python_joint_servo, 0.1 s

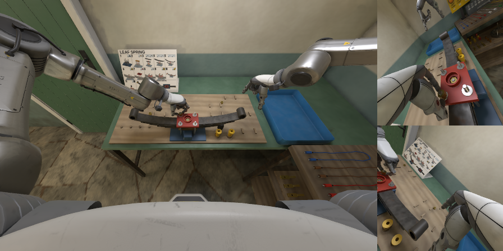R joints 100 86 -112 113 -100 32 -145, 570 -296 277, 0 0 -100, 94 34 0, 69, tips 9 -7 133, 16 109 135, 7 47 81, -11 43 71. L joints 92 48 -124 107 21 -5 70, 590 47 146, 1 -4 -100, -37 93 -4, 11, tips 17 -33 122, 18 -70 123, 7 -49 68, -11 -46 60. Torso joints 804. Base. Head 0 55. Camera 128 -1 692, 57 0 -82, 0 -100 0
right.servo_j([1.744, 1.495, -1.948, 1.966, -1.752, 0.558, -2.532])
right.gripper.move(0.069)
right.move_thumb(0.009, -0.007, 0.133)
right.move_index(0.016, 0.109, 0.135)
right.move_middle(0.007, 0.047, 0.081)
right.move_ring(-0.011, 0.043, 0.071)
left.servo_j([1.600, 0.838, -2.160, 1.874, 0.369, -0.088, 1.221])
left.gripper.move(0.011)
left.move_thumb(0.017, -0.033, 0.122)
left.move_index(0.018, -0.070, 0.123)
left.move_middle(0.007, -0.049, 0.068)
left.move_ring(-0.011, -0.046, 0.060)
torso.move(0.804)
base.move(0.000, 0.000, 0.000)
head.move(-0.001, 0.959)

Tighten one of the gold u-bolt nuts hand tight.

left.gripper.move(0.017)
left.move_thumb(0.016, -0.028, 0.122)
left.move_index(0.017, -0.074, 0.123)
left.move_middle(0.007, -0.048, 0.074)
left.move_ring(-0.011, -0.043, 0.067)
